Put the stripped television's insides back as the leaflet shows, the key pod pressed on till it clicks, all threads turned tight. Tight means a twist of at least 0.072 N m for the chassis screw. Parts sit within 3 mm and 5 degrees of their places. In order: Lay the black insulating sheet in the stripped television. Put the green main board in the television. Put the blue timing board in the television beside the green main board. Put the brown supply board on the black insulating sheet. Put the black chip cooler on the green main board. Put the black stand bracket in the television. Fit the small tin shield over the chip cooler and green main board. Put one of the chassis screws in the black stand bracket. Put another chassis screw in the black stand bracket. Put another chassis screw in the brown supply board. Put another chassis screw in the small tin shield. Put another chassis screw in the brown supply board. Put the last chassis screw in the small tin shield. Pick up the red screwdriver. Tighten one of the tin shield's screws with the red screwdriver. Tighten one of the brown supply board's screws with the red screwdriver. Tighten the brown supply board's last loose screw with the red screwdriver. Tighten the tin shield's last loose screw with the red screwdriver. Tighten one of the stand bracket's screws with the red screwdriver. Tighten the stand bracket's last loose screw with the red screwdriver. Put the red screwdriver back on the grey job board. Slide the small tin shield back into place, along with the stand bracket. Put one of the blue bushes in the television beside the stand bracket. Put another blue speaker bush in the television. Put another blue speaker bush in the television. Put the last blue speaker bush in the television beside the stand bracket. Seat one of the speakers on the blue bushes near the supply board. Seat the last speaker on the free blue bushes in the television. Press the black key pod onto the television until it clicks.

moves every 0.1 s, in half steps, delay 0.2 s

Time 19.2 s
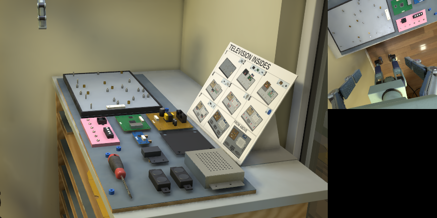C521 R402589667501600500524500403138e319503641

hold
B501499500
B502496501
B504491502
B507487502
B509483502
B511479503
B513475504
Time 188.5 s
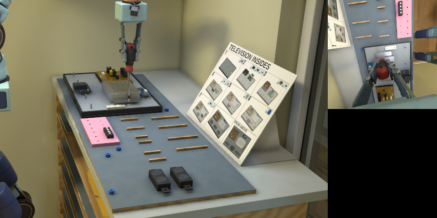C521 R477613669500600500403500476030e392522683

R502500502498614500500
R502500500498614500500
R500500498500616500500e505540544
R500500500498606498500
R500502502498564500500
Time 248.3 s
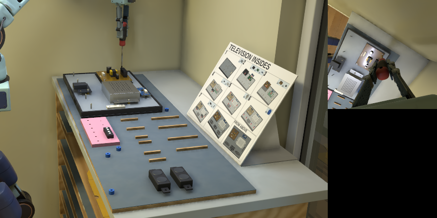C521 R463613763500600500542500591030e402542699

R500506500498548502500e493510509
R498506500498592500500
R498506500498612500500
R498506500500614500500
R500506500500616502500
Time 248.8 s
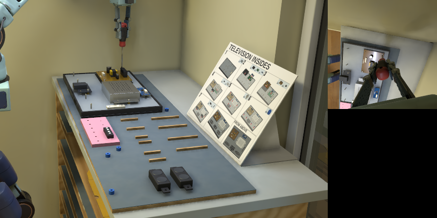C521 R462613763501600500584500554030e400543701

R500506500500618502500e489512515
R498506500498616502500
R498506502498616500500
R498506502498616500500
R500506500500616500500
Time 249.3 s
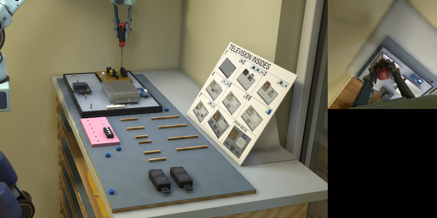C521 R462613763500600500587500450030e397545704

R500506500500616500500
R500506500500616500500
R500506500500614500500e485510515
R500506500500616500500
R500506502498618500500
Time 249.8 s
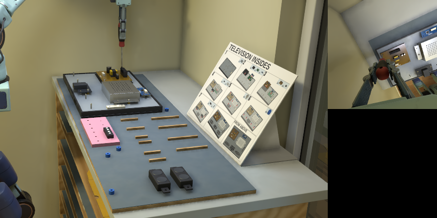C521 R462613763500600501497501400030e395546707

R500506502498616500500
R500506500500616500500
R500506500500616500500
R500506502500618500500e489516515
R500506502498616500500
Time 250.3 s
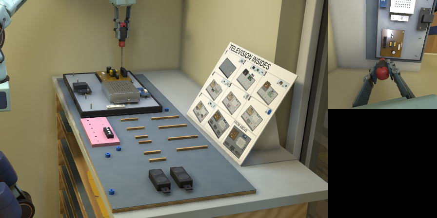C521 R462613763500600501409501458030e393548709

R500506502498616500500
R500506500500610500500
R500506500500568500500
R500506500498524500500
hold
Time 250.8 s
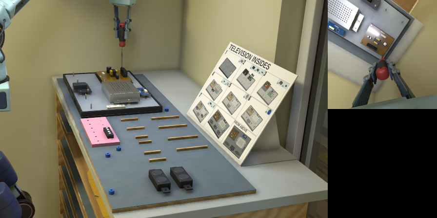C521 R462613763501600501412500548030e391551711

hold
R500496500500490500500
R500488500500476500500
R500488500500456500500
R500494498500438500500
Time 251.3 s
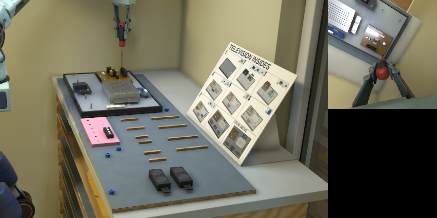C521 R462612764501600500409500542030e392551711

R500500500500418500500e500496498
R500500500500402500500
R500500500500398500500
R502500500500396500500
R500500498500394500500
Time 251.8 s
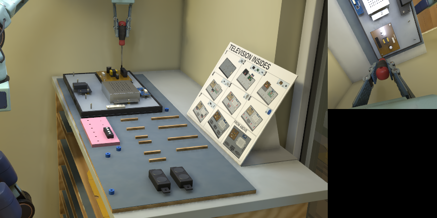C521 R462612764500600500407501464030e393549709

R498500500500394500500e504492494
R500498500502394500500
R502500500500392500500
R502500498500396500500
R500500500500394502500e508498493
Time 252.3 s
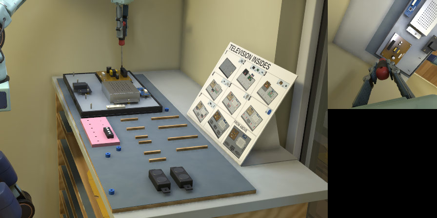C521 R462612763500600501481501402030e395546707

R500498500500394500500
R500500500500396500500
R498500500500394500500
R500500500500394500500
R500500500500394500500
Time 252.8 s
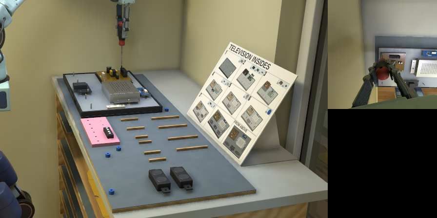C521 R462612763500600501573501432030e397545705

R500500500500394500500
R500500500500394500500e506498496
R500498500500394500500
R500500500500394500500
R502500500500394500500
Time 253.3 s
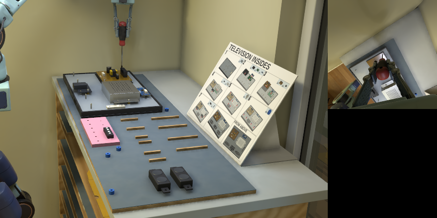C521 R462612764500600500597500526030e399544702

R500500500500394500500
R500500500500402500500
R498500500500440500500
R500498500500478500500
hold
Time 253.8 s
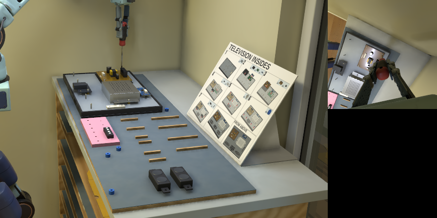C521 R462612763500600500543500590030e402543700

hold
R500504500
R500508500
R500510500
R500508500500508500500e494504506
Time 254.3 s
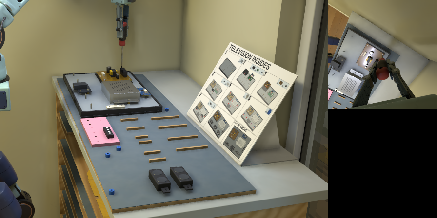C521 R463613764500600500542500591030e402543700

R500504500500548500500e493506511
R500506500500592500500
R498506500500612500500
R498506500500614500500
R500506502498616502500
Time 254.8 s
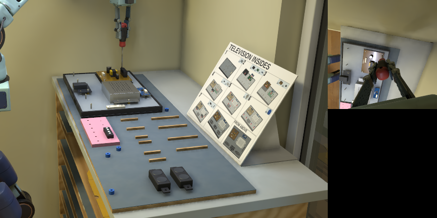C521 R463613763500600500584499554030e400543701

R500506502498616502500e491514515
R498506500500616500500
R498506500500616500500
R498506502500616500500
R500506502500618502500
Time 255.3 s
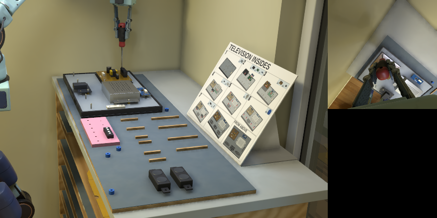C521 R462613763500600501581500441030e397544704

R500506502500616500500e487512515
R500506502500616500500
R498506502500616500500
R498506502500618500500
R500506502500616500500
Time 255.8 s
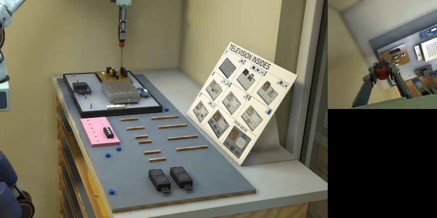C521 R462613763500600501496501400030e395546707

R500506502500616500500e489514515
R500506502500616500500
R500504502498618500500
R498504502498616500500
R500504500500616500500
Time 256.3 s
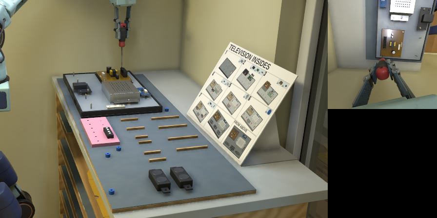C521 R462614763500600501409500458030e393549710

R498504500500616500500e489514515
R500504502498608500500
R498504502498566500500
hold
R500504500500504500500
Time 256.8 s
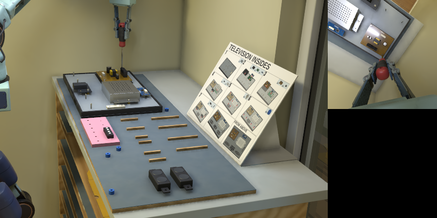C521 R462614764501600500413500549030e391552712

hold
hold
R500496500500488500500
R500490500500474500500
R500490500500456500500
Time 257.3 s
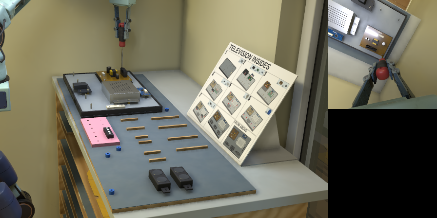C521 R462613764501600500412500547030e391552712

R500496500500438500500
R500498500500418500500
R498498500500402500500
R500500500500396500500
R500500500500396500500e504494496
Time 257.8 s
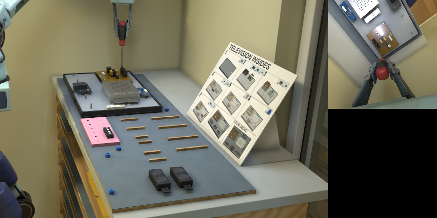C521 R462612764501600500401501483030e392549710

R500500500502394500500
R500500500500394500500
R500500498500394500500
R500500500500394502500
R500498500500394500500e510498493
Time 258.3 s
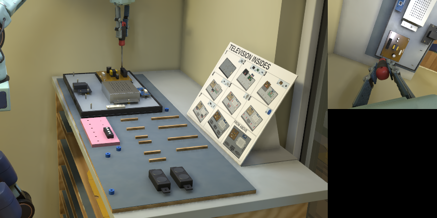C521 R462612764500600501462501408030e394547708

R500500500500394500500
R500500500500394500500
R502498498500394500500
R500500500500394500500
R500500500500396500500e506496496
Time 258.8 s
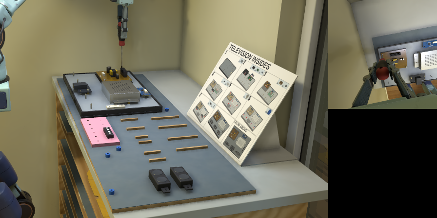C521 R462612763500600500558500419030e397545705

R500500500500394500500
R500500500500394500500
R500500500500394500500
R500500500500394502500
R500500500500392500500e508498493
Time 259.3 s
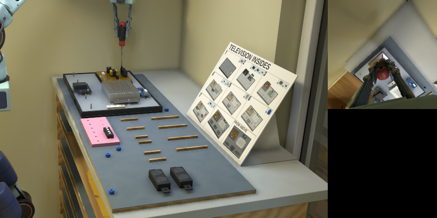C521 R462612764500600500600500505030e399544703

R500500500502394500500
R498498500500396500500
R500498500500402500500
R500500502500438500500
R500500500
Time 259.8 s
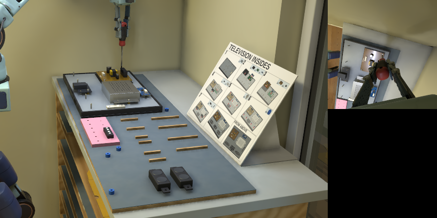C521 R462612763500600500550500587030e402543700

R500500500500496500500
hold
hold
R500504500
R502508500
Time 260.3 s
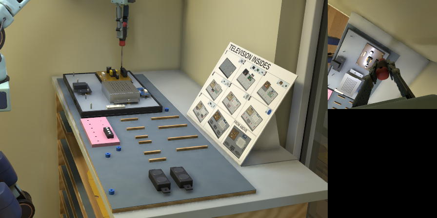C521 R462613764500600500541500591030e402543700

R502508500
R500506498500508500500
R500506498500548500500e491502509
R500506500500592500500
R500506502498612500500
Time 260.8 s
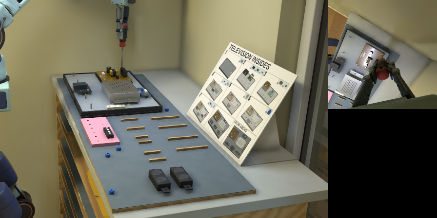C521 R463613763500600500555500584030e401543701

R498506502498614500500
R500506500500616500500
R498506500500616500500
R498506500500616500500e485506515
R498506502500616500500
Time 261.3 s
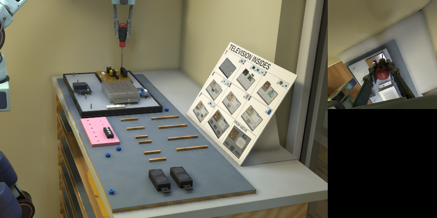C521 R463613763500600500600500491030e399544703

R498506502500618500500
R500506502500616500500
R500506502500616500500
R500506502500616500500e487510515
R500506502500618500500
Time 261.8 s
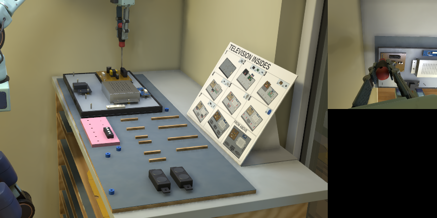C521 R462614763500600501539501408030e396546706

R498506502500618500500
R498506502500614500500
R498506502500616500500
R500506502500616500500e487514515
R500506502500616500500
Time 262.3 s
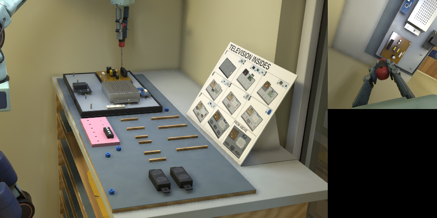C521 R462614763500600501435501424030e393548709

R500506502498618500500
R500506502498616500500
R498506500500614500500
R498506500500608498500
R498506502498568500500
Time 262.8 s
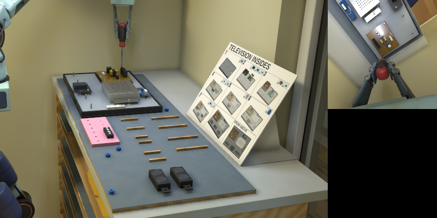C521 R462614763500600501402500522030e391551711

R500506502498526500500
hold
hold
R500498500500488500500
R500490500500474502500e504502500
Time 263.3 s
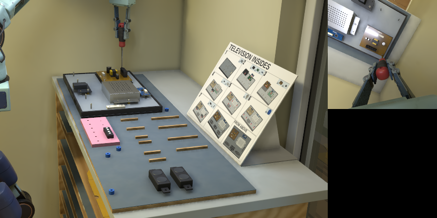C521 R462614764501600500414501550030e391552712

R500490500500456502500
R500496500500438500500
R500500500500418500500
R500498498500402500500
R500498500502392500500
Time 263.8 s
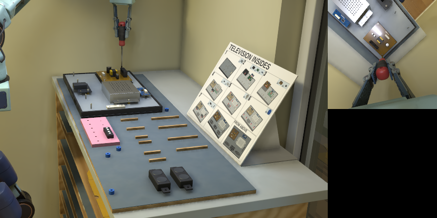C521 R462613764500600500400500503030e392551711

R500500500502394500500
R502500500500392500500e503496492
R500500500500392500500
R500500500500392500500
R500498500500392500500
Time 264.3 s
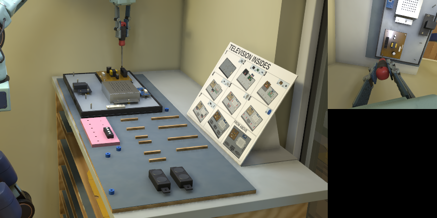C521 R462613764500600501445501416030e393548709

R500498500500392500500
R500500500500390500500e506494494
R500500498500392500500
R500500500500392502500
R500500500500392502500
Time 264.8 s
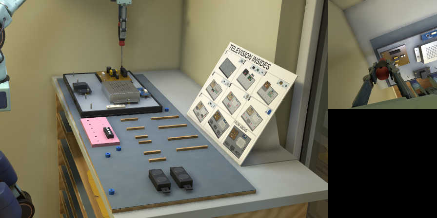C521 R462613764500600500544500410030e396546706

R500500500502400500500
R500500500502438500500
R500500500500480500500
hold
hold
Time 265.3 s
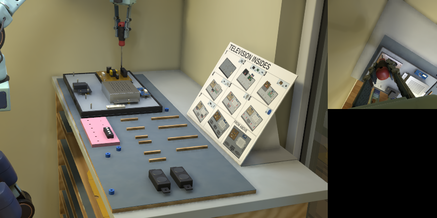C521 R462613764499600501591501458030e398545704

R502502498500500500500e494504504
R504506496
R502510498
R500508500500508500500
R500506500500548498500
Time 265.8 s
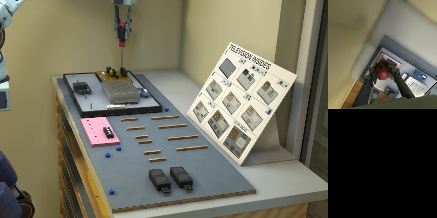C521 R463614763499600500591501458030e398545705

R500506500498592500500
R500506502498612500500
R500506500498618500500
R500506500500618498500e483506513
R500506502500618498500
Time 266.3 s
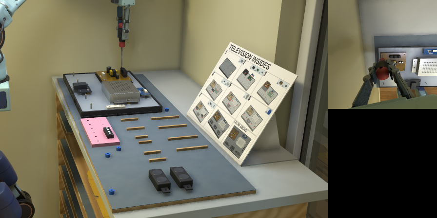C521 R463614763499600501534501406030e396546706

R500506502498618498500
R500506502498616500500
R500506502500618500500e485512515
R500506502500608498500
R498506502498570498500
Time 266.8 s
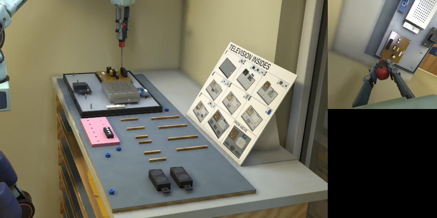C521 R462614763499600501432501427030e393549709

R500506502
hold
hold
R500504500500528500500
R500504502500556500500
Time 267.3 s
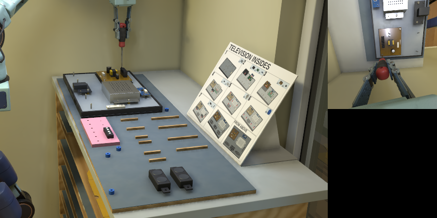C521 R462614763500600501412501453030e392550710

R500504502500568500500
R500504502500568500500
R500504502500566500500
R500504502500562500500
R498504502500540498500
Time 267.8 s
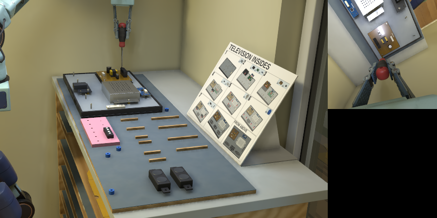C521 R462614764500600501400500506030e392551711

hold
R500504500500504500500
hold
R502502500
R500494502
